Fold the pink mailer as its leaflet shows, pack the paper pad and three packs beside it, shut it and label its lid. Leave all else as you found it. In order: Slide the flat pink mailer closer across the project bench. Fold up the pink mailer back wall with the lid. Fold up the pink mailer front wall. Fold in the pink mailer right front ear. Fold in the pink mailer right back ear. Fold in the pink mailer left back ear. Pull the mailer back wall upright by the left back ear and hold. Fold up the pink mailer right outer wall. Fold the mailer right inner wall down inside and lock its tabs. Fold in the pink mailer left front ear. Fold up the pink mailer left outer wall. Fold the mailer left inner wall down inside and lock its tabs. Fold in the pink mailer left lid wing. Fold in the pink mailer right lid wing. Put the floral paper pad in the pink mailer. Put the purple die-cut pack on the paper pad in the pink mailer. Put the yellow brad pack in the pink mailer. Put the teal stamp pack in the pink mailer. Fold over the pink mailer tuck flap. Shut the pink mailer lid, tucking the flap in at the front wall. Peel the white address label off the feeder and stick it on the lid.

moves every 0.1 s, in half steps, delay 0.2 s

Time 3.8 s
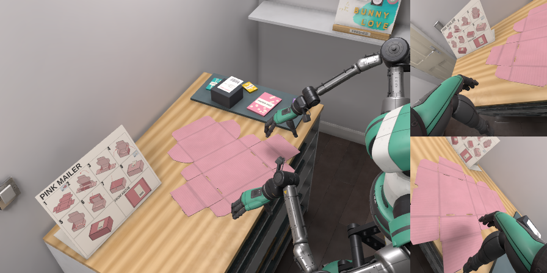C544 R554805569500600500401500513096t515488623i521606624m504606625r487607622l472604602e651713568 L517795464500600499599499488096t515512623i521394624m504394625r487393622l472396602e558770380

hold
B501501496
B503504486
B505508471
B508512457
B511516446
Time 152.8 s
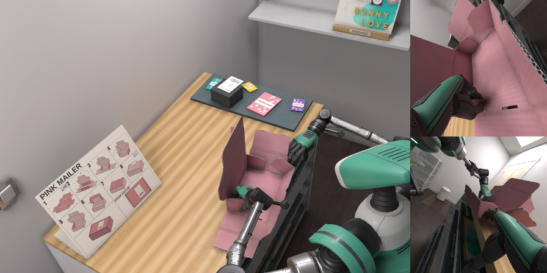C544 R569827550465586464440449438096t516487621i521614616m506619614r487623611l471619591e665804537 L509824491461592501498500400000t511464624i520451625m504450624r488450622l473449610e497774386

R468468488497498501500t501518503i500491504m498497502r500497502l500498502
R469470486t501518501i500490504m498496503r500497502l500498502
R470472485497504501500t501514500i500491504m498497503
R473476482496506500500t500507500i500491504m499493505r500495503l500496503
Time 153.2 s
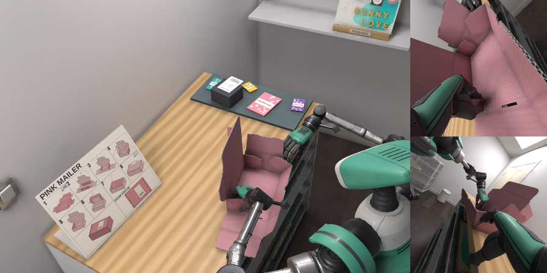C544 R563819547464585462441448438077t517513626i521601622m505609619r487617615l472614595e660803538 L509824491461592501498501400000t511464624i520451625m504450624r488450621l473450609e497774386

R483478480488510501500t498466494i500513498m499503503
R489480477479514501500m499508501e521504497
R495484475471516499500i500515496m499510500
R494484472467516499500i501518494m500509499
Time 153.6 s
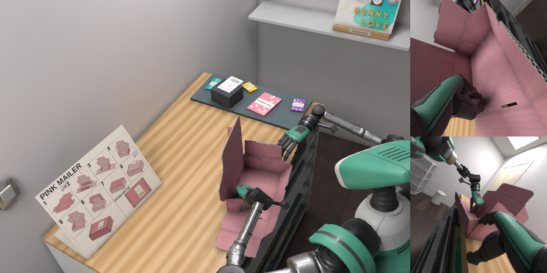C544 R561814543461581457437442449096t515486621i520598625m503608623r487613618l472610598e662803538 L509824491461592501498501400000t511464624i520451625m504450624r488451621l473450609e497774386

R494484468466516501500i501521493m501509498
R496488469467516499500i499514494m502512497
R496486469464516500500m503516496
R496490469464516500500i496508495m503516496
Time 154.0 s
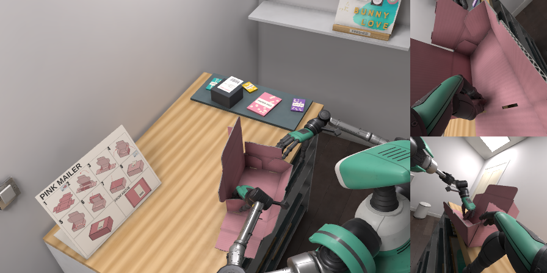C544 R561811538455570445432433470096t515482620i524613621m501605624r487613618l472610598e669806535 L509824491461592501498500400000t511464625i520452625m505450624r488451621l473450609e497774386

R497492470465516498500m504515497
R498496472467516499500t500503502i496499501m505501501r501498501l500497502
R497498474469518500500t500505501i498498501m503494501r500496502l500496503e533528470
R496500473474522503500t500518505i498490504m501487503r500497502e531538460
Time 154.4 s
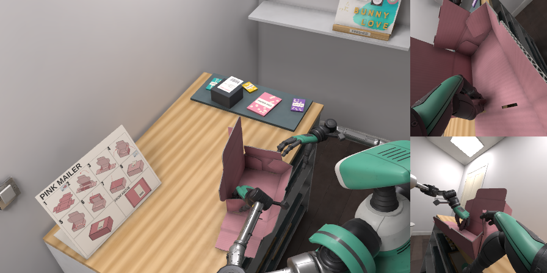C544 R561808531447555436430429497096t515482620i522614620m503621620r487612618l472610598e677809530 L509824490461592501498500400000t511464624i520451625m504450624r488451621l473450609e497774386

R492502471479526507500t501532504i499483504m501484503e530546450
R490504470483530512500t501536503i499481505m501484504e528546445
R489506470487530513500t501530500i500483503m501485503
R487506473488528510500t500473497i501512498m501501502
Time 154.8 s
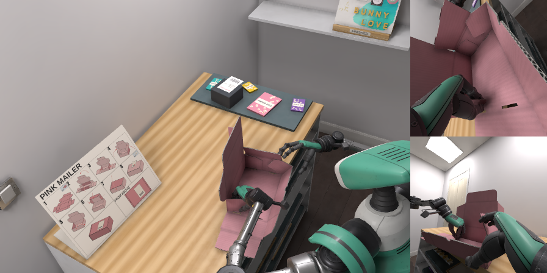C544 R560806525429539441438426526067t516518625i520593626m503606624r487609620l472607601e684818520 L509824490461592501498500400000t511464624i520451625m505450624r488451621l473450609e497774386

R475502487487510495500
R462496503485490481500m501506500
R458494517485482472500
R460496518488482471500i499507497m501500500
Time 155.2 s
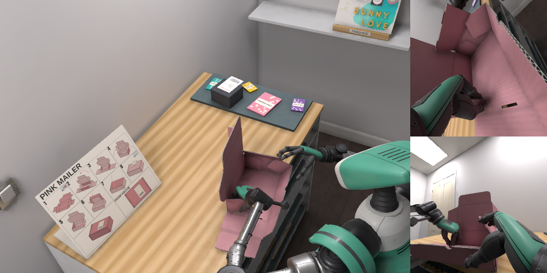C544 R556805523427535442438430536096t516489623i522602625m504610624r487609620l472606601e684819520 L509824490461592501498500400000t511464624i520451625m504450624r488451621l473450609e497774386

R472500511494488481500i499509496m501498500
R486502502497496492500i499510496
Ri499512496m501497501
R492506498i499513496m501496501
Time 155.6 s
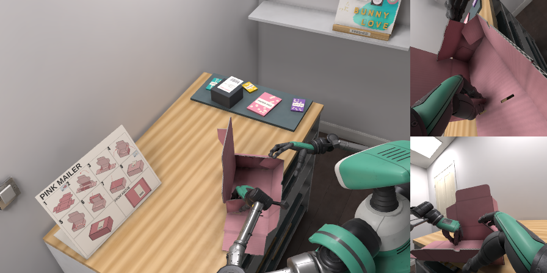C544 R552804525436540434427441535096t516486622i522601625m504612624r487610620l472606601e679813527 L509824491461592501499501400000t512464624i520450625m505451624r488451621l473450609e497774386

Ri499514495
R492506498499498497500i499515494m500494501r500498501
R492502498493496496500m500493501 L502542492
R494500499485494495500i499516493m500492502r501497501 L502544492
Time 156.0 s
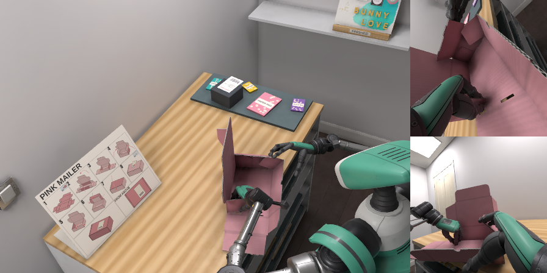C544 R552804525436539434428441535096t516486622i521603625m504613623r487611620l472606601e679813527 L508824491461592501499501400000t512464624i520450625m505451624r488451621l473450609e497774386

R495500497480492495500i499517493m501491502r501496502
R496502498480492495500i500509496m501491502
R499502502481492497500i501494503r500497501
R499500502481492497500i501491504m500496500
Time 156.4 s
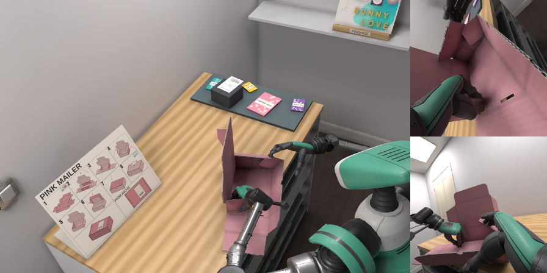C544 R552803525439532427425447539096t516486622i520618618m505607625r488610621l472606601e678814527 L509824491461592502499501400000t512464624i520450625m505451624r488451621l473450609e497774386

R497500501479492496500i500492503e490512493
R495500502479494496500m499499500
R495500502479494496500r500496501
R496500503481494497500m499501500e489514495
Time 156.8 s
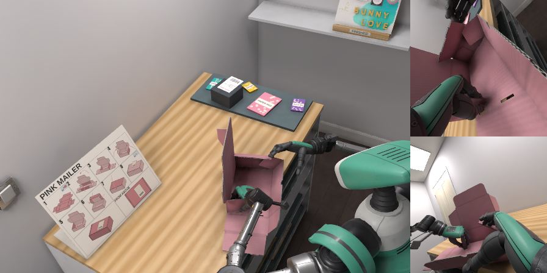C544 R553802525443521421423454543096t516486622i521608623m505604625r488610620l472606601e676816526 L509824491461592502499501400000t512464624i520450625m505451624r488451621l473450609e497774386

Rm500503499
R496502500496498498500m500504499
R496502500m500503500
hold
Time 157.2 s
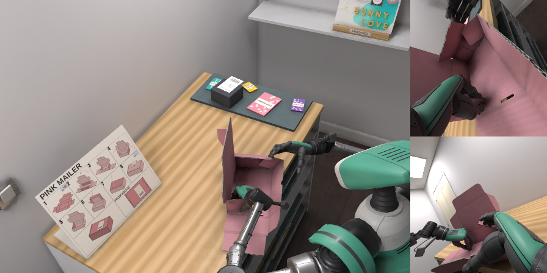C544 R553801525445515418421458545096t516486622i521608623m504607624r488610620l472606601e675818525 L509824491461592502499501400000t512464625i520450625m505451624r488451621l473450609e497774386

R495504502r499495501
R487506504504496500500 L499544493
R481508506510494503500
R478510509512492504500 L496544494
R475510510512492504500r499498501
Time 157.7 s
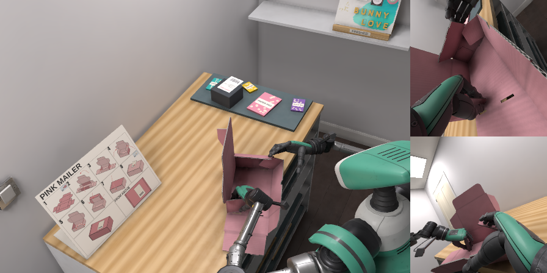C544 R552801525446516417421456543096t516486622i521608623m504609624r488607620l472606601e672818526 L509824491461592502498501400000t512464625i520450625m505451624r488451621l473450609e497774386

R474510512513492505500r498499501
R475510514515490505500
R476510517517490506500r498500501
R476510517517490506500
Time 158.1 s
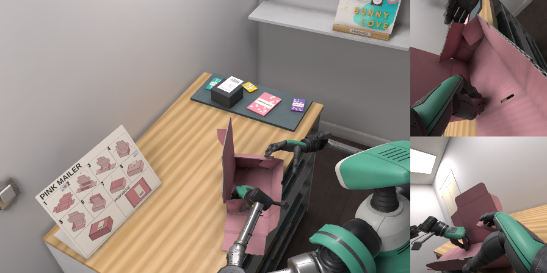C544 R548803527450522416421449533096t516486622i521608623m504609624r488607621l472606601e664819527 L508824491461592502498501400000t512464625i520450625m505451624r488451621l473450609e497774386

R476512517517490506500
R476510517519490507500
R478510518519490507500
R478508518518490505500r499499500
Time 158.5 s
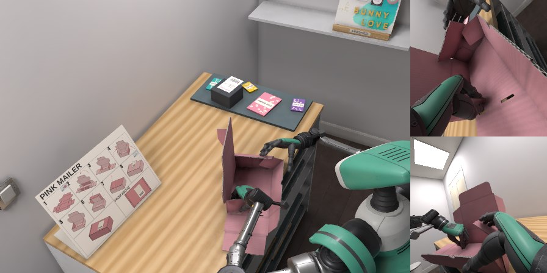C544 R544805530456532416423439518096t516486622i521608623m504609624r487609621l472606601e655818529 L508824491461592502498501400000t512464625i520450625m505451624r488451621l473450609e497774386

R479508519514492503500
R482508518513492505500
R485508517513492505500t499500499
R487506516512494504500r500501500
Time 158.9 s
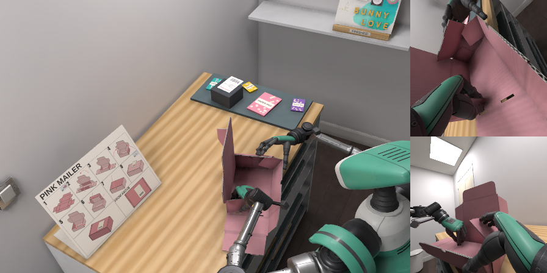C544 R541806534460540418425434505096t516486622i521608623m504609624r487608621l472606601e647815531 L508824491461592502498501400000t512464625i520450625m505451624r488451621l473450609e497774386

R490506511r501501500
Rt500499500
Rm500498500
hold
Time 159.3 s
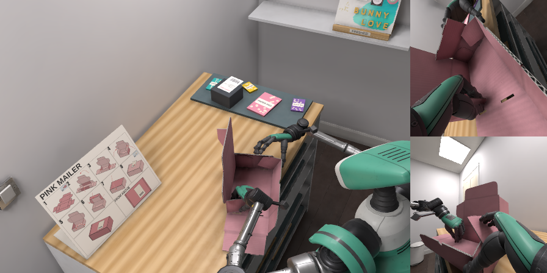C544 R540807536461543419426433500096t515485622i521608623m504610624r487609621l472606601e643814531 L508824491461592502498501400000t512464625i520450625m505451624r488451621l473450609e497774386

R494502504m499498500
R485500504501500494500
R476498503499502488500m499498501
R472498506498504486500
R470498505501504485500m500498501
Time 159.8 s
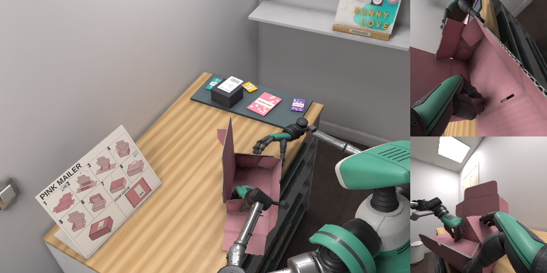C544 R538806536462545419424435500096t515485622i521608623m504609624r487609621l472606601e642812532 L508824491461592502498501400000t512464625i520450625m505451624r488451621l473450609e497774386

R470498505501502485500
R473498504500502487500t500502500
R480500503500502491500t500502501
R490502502t500503501
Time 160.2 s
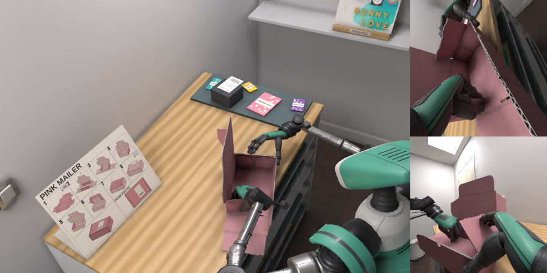C544 R533805537465548420418443502096t515484621i521608623m504608624r487609621l472606601e639809534 L508824491461592502498501400000t512464625i520450625m505451624r488451621l473450609e497774386

hold
Rm499500500
R493504501t499504501
R485506499503498495500
R477508497507494490500
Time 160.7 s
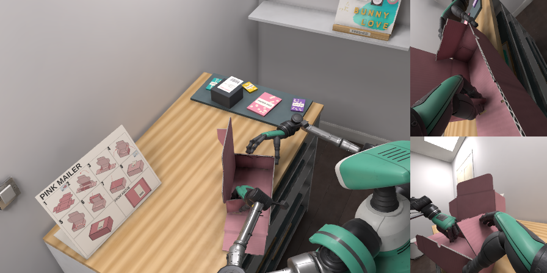C544 R532805537465549420417444502096t515485621i521608623m504608624r487609621l472606601e638808534 L508824491461592502498501400000t512464625i520450625m505451624r488451621l473450609e497774386

R479514492516488490500
R485522486524484492500t499503501e478470509
R485524481531488491500
R487524482535494489500t496504501
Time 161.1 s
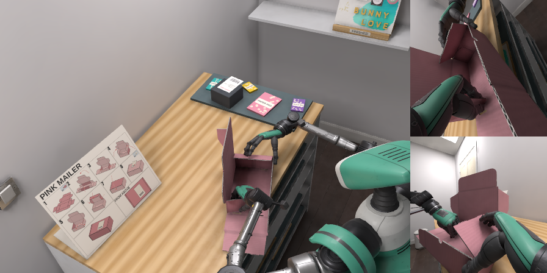C544 R531807535474559424414450490096t518485622i521608623m503609624r487610621l472606601e634804535 L508824491461592501498501400000t512464625i520450625m505451624r488451621l473450609e497774386

R486522484536500487500r500499500
R483520485534504486500t495505502m501500500r500498500
R483520485534506486500t496505502r500497501
R485520486534506486500t497508503r500496501 L499544493
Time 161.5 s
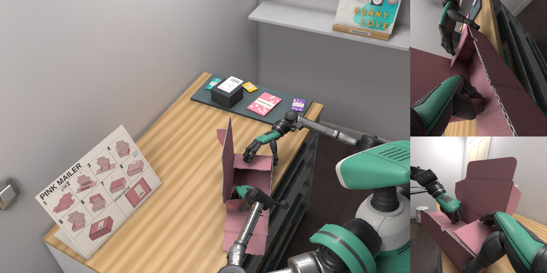C544 R530811534479579442410461479096t515482621i521608623m503608624r488612619l472606601e636799538 L508824491460592501499501400000t512464625i520450625m505451624r488451621l473450609e497774386

R487520491534508486500m500501500
R486520493535508484500t498510503r499496501
R484522492533508483500t499511503r499496502
R484522492530508484500t499511503
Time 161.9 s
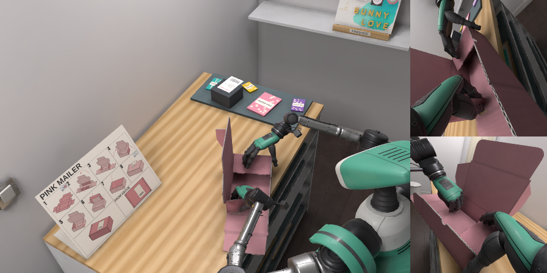C544 R529813533485593466406476477096t514482621i521608623m504609624r488610619l472606601e638794540 L508824491460592501499501400000t512464625i520450625m505451624r488451621l473450609e497774386

R487518495519504489500t500510503r498496502
Rt500510503r498496502
Rr498496502
R488512501500500496500t501511503
